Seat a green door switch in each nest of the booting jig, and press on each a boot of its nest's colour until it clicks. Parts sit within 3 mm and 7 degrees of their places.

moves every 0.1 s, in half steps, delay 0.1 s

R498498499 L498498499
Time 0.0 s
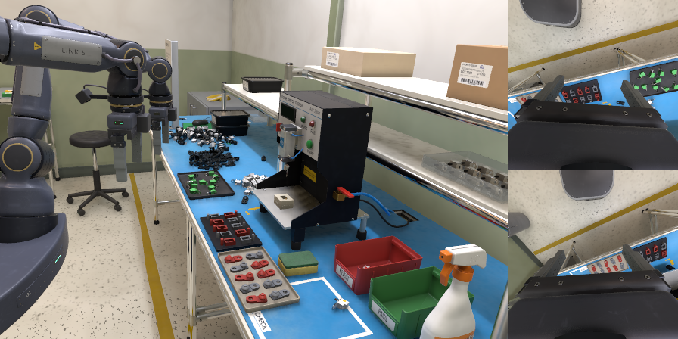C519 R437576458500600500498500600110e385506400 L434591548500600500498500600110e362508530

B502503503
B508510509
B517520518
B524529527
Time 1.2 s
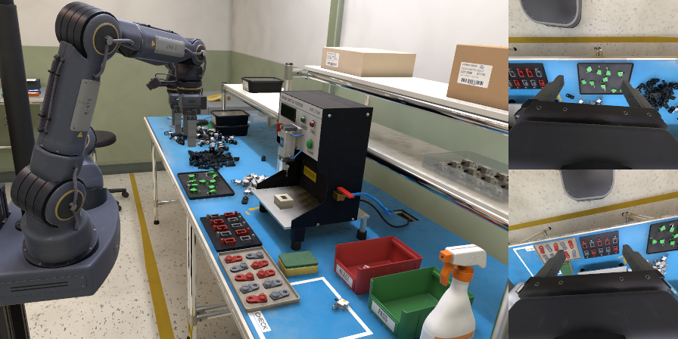C519 R459577526500600500472500596110e422506453 L433591612500600500472500596110e368508573

B520524523
B512514513
hold
hold
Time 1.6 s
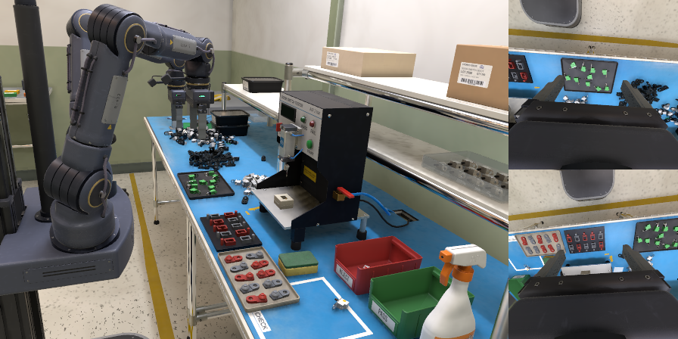C519 R462576542500600500467500594110e430506470 L430591627500600500467500594110e367508586

R501510502504500502460 L507510492500510500460 B500500500
R505526516508500504460 L518528491500522500460
R510550530515500506460 L539554485500540500460
R515568536523500507500 L553572474500556500500
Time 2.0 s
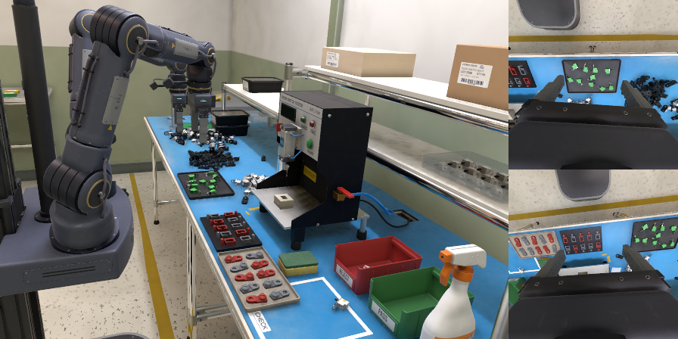C519 R463581544498600504467495594110e431507471 L433596625500600500478500598102e370508588

R517580542527498509500 L563586467502570499460
R516586548531498511460 L568594464502576499460
R518588549531500511460 L569596465502576499460
R519588548531500511460 L569596465500576497500
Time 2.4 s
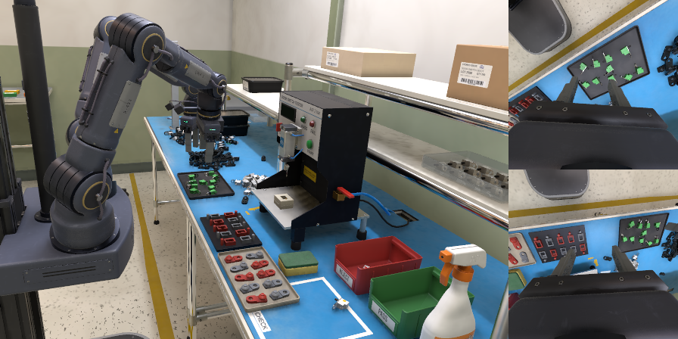C519 R467599554490597524467474591063e439510475 L448616618499600500531500595050e385512594

R518588549533498510470 L567600466500576497500
R518584547532500509500 L563600470502570499500
R514576542527500509500 L551588474502554499500
R514560535523500507500 L534568482500536497500
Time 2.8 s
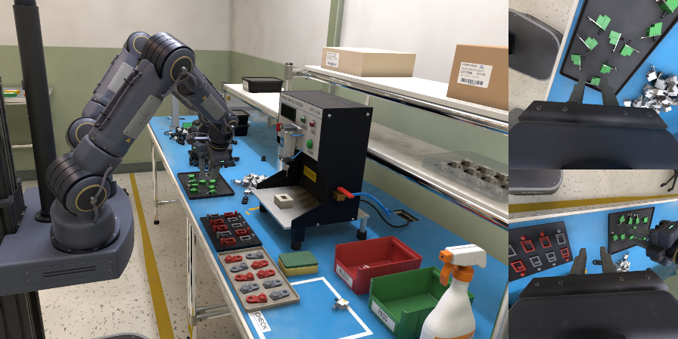C519 R471618565483588545470452582026e454519480 L462638611499600500576501565030e405523602

R508540524516500505500 L517540489499520498500
R503520510510500503500 L505514496500506500500
R500506503
L499498498502500499500
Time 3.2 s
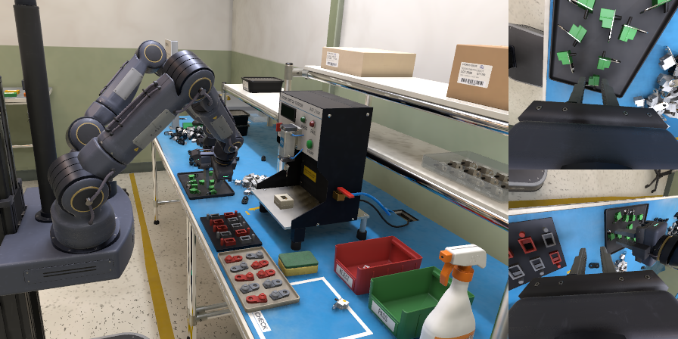C519 R473626570480582554472443577026e464528481 L465646609500600500584500554030e413529604

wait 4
R498498497
hold
R498498497 L499496498
hold
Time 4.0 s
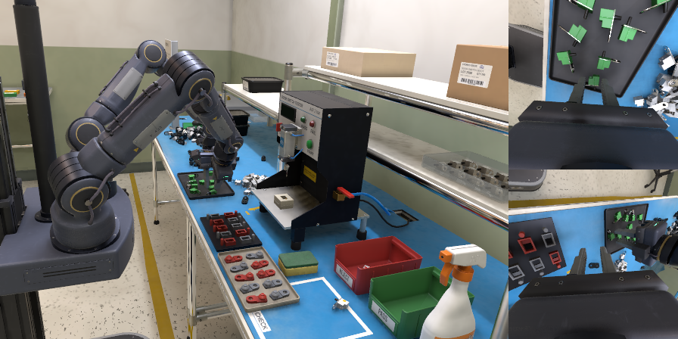C519 R473626570480582554472443577026e465528480 L465646609500600500584500554030e413529604

hold
hold
L497504500
L497512500
L498522501
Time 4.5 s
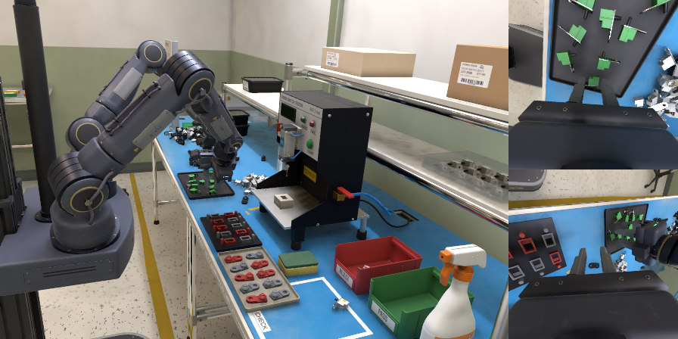C519 R473626570480582554472443577026e465528480 L465646609500600500584500554030e413529604

L498528501
L497524500
L499514498500502500470
L499508498
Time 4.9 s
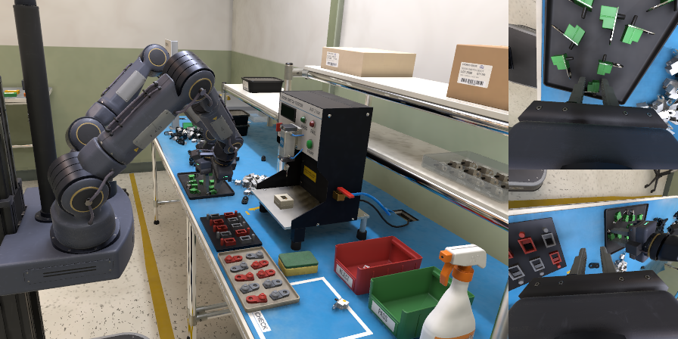C519 R473626570480582554472443577026e465528480 L465652610500600500584500554030e415532605

hold
L499498498
L499496498
L499484498
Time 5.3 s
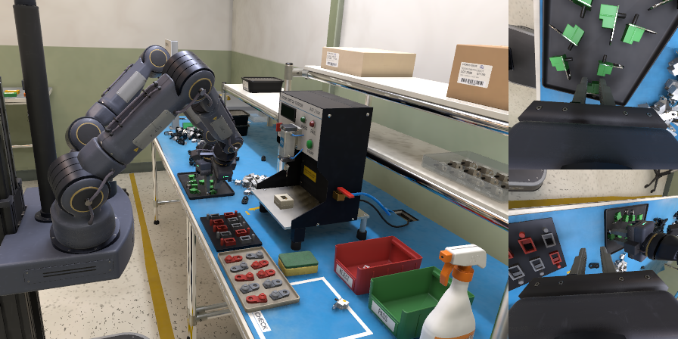C519 R473626570480582554472443577026e465528480 L465652610500600500584500554021e416533605

L499470496
L503458480489502496500
L507452460474506489500
L510458427454512480500
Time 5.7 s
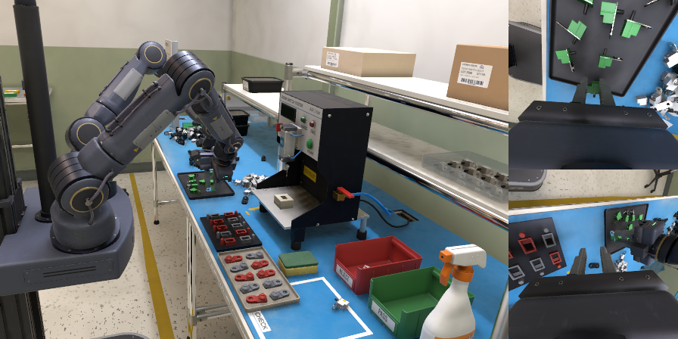C519 R473626570480582554472443577026e465528480 L466644606503600491586502552021e410529607

L518466395434516470500
L522468380424518463500
L522464383424518460500
L517466409439512466500
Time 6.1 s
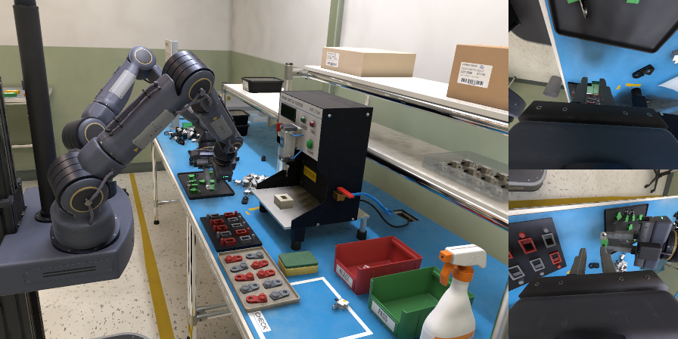C519 R473626570480582554472443577026e465528480 L470637582521579442592504538021e398540623

L511476439458506474500
L506488468479502486500
L500496487
L499498496497500500500
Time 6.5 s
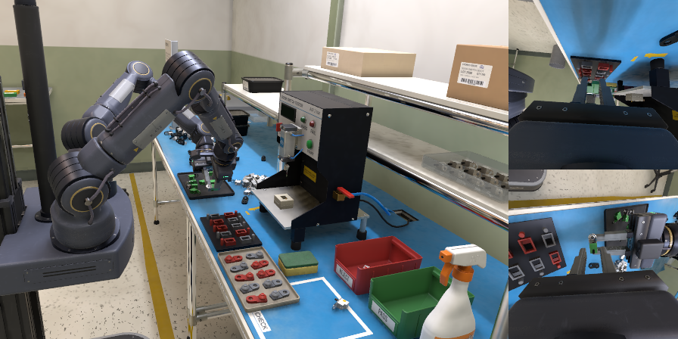C519 R473626570480582554472443577026e465528480 L472634574528563427594500535021e394549629

hold
hold
hold
R498500501
R498504504501498502500
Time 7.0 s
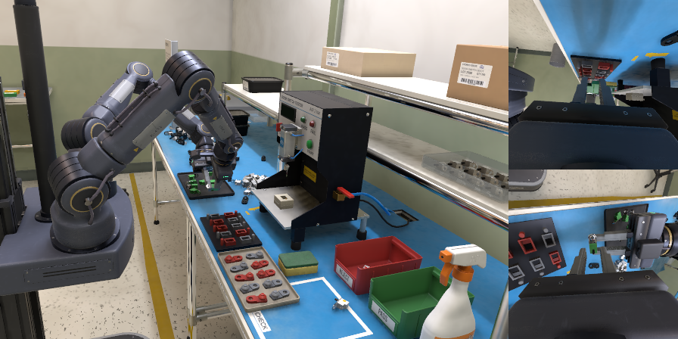C519 R473626570480582554471443577026e465528480 L472634574528562427594500535021e394550630

R496514508
R496520511
R494516509
R495510506500500500474
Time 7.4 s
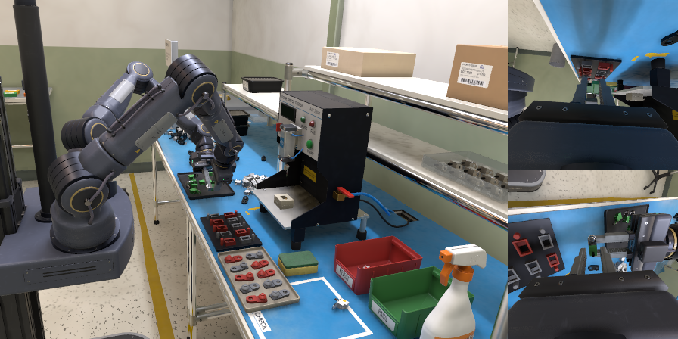C519 R472629572479582554471442576026e466531483 L472634574527562427594500535021e394550630

R497504502
hold
hold
hold
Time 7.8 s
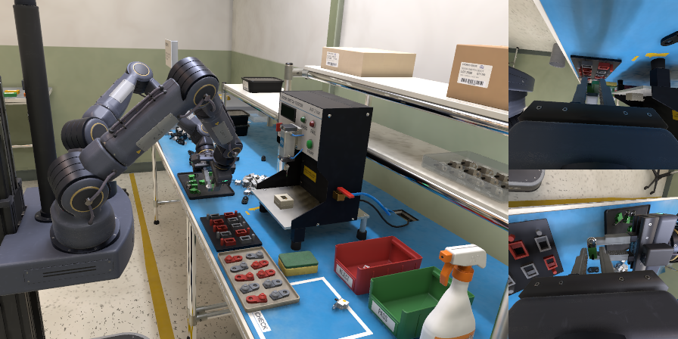C519 R472631573479582554471442576016e467532484 L472634574527562427594500535021e394550630

hold
L499500496502500499510
L499500496502500499509
hold
hold
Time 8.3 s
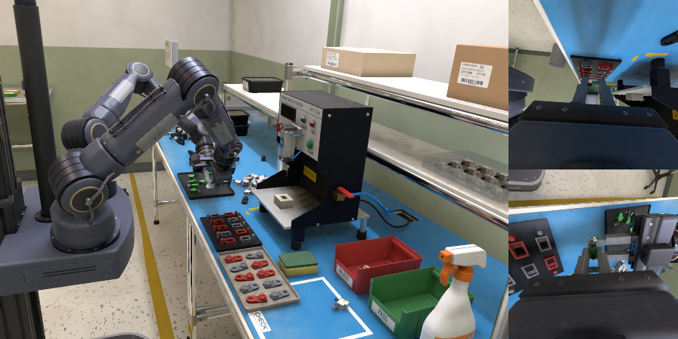C519 R472631573479582554471442576015e467532484 L472634574528562427593500535027e394550630

L497496500
L496490508
R500500493496500498500 L490486520503502500500
R500504477481500492500 L478486544514504502500
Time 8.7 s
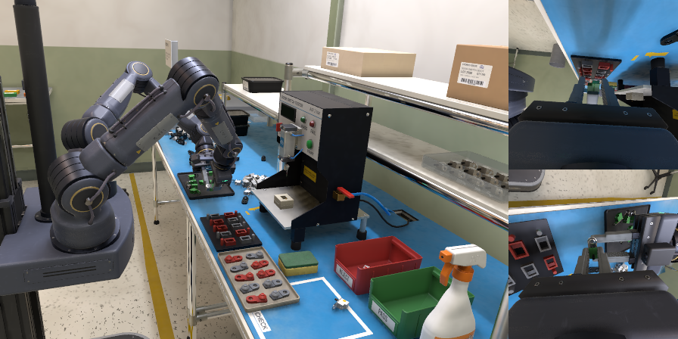C519 R472631573479582553471443577015e466531484 L471633575528563427594500535030e393548629

R501508459466500485500 L465492569530508503500
R503522438446500478500 L451506590548514506500
R507534424434500472500 L443526604560518510500
R509530433442500474500 L439540614570524512500
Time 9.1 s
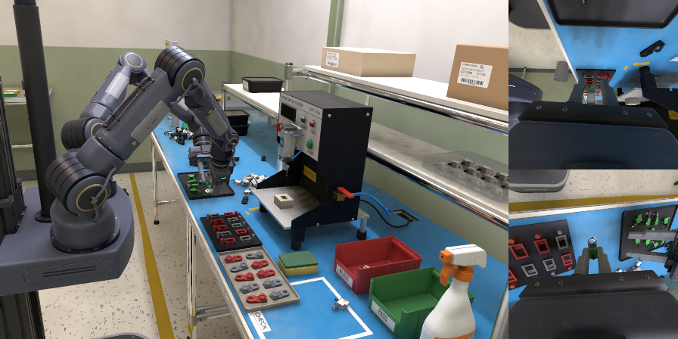C519 R472634565487594532467466588015e456526493 L464633589522577441596495529030e389539625

R506522452461502482500 L437546618572526516500
R503512475478502491500 L444542608563524517500
R501504492492500496500 L452536589552522516500
L468526560537516512500
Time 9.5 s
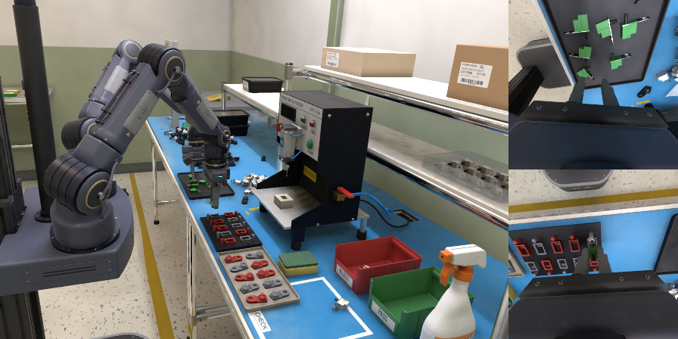C519 R474639554500600500465500594015e444525506 L451643617505599487600496506030e393530616

R499498496 L483514531520508507500
L493504510510504503500
L496500501
hold
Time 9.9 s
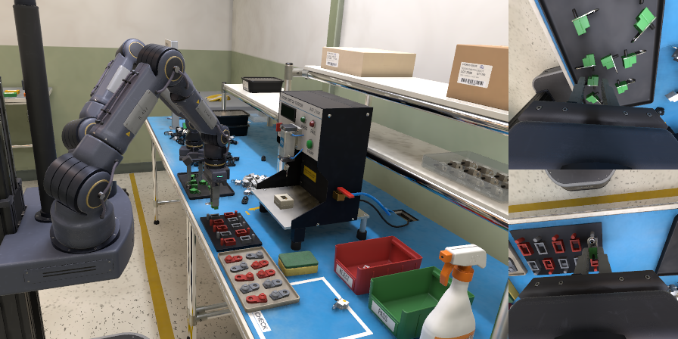C519 R474639554500600500465500594015e444525506 L448646623500600500600500500030e395529615

hold
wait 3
L499500496
hold
hold
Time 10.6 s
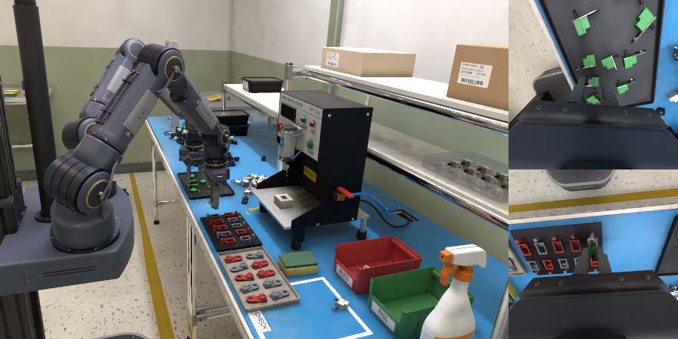C519 R474639554500600500465500594015e444525506 L448646623500600500600500500030e395529615

hold
R499506498 L499500498501498502500
R502516499 L500504500501496502500
R502524499 L500512500500496500500
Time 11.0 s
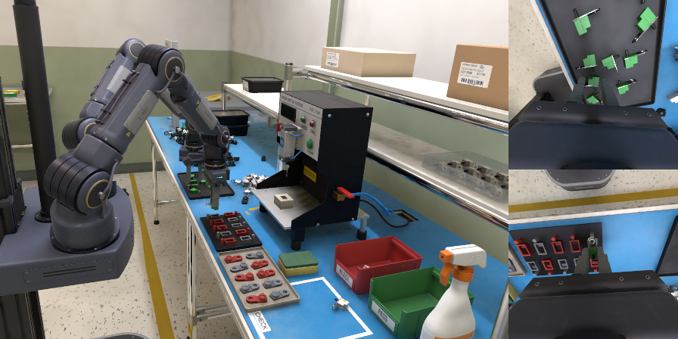C519 R474640554500600500465500594015e444526506 L448646623500600501600500501030e396529615

R499528498 L497518500
R499526498 L497520500
R499522498 L499518498
R499516498 L500512497
